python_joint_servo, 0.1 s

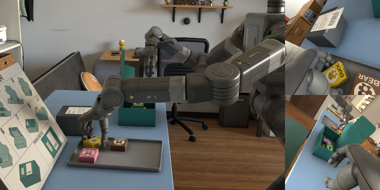R joints 39 38 -12 93 90 -95 -53, 463 -254 987, 4 24 -97, 16 96 25, 32, tips 15 24 124, 23 70 125, 6 70 125, -10 40 66, -21 39 59. L joints 65 39 -61 49 94 -56 -44, 630 295 880, 0 0 -100, -75 66 0, 57, tips 15 -10 125, 24 -82 125, 6 -83 125, -10 -40 66, -21 -39 59. Torso joints 325. Base. Camera 456 1342 1341, 2 -96 -27, -100 -3 3
right.servo_j([0.674, 0.665, -0.207, 1.616, 1.577, -1.658, -0.921])
right.gripper.move(0.032)
right.move_thumb(0.015, 0.024, 0.124)
right.move_index(0.023, 0.070, 0.125)
right.move_middle(0.006, 0.070, 0.125)
right.move_ring(-0.010, 0.040, 0.066)
right.move_little(-0.021, 0.039, 0.059)
left.servo_j([1.134, 0.676, -1.072, 0.856, 1.637, -0.980, -0.773])
left.gripper.move(0.057)
left.move_thumb(0.015, -0.010, 0.125)
left.move_index(0.024, -0.082, 0.125)
left.move_middle(0.006, -0.083, 0.125)
left.move_ring(-0.010, -0.040, 0.066)
left.move_little(-0.021, -0.039, 0.059)
torso.move(0.325)
base.move(0.000, 0.000, 0.000)

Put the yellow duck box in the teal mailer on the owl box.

right.move_thumb(0.014, 0.024, 0.125)
right.move_ring(-0.010, 0.040, 0.067)
left.servo_j([1.134, 0.677, -1.072, 0.857, 1.637, -0.980, -0.773])
left.gripper.move(0.048)
left.move_thumb(0.015, -0.015, 0.125)
left.move_index(0.024, -0.078, 0.125)
left.move_middle(0.006, -0.079, 0.125)
left.move_ring(-0.010, -0.040, 0.065)
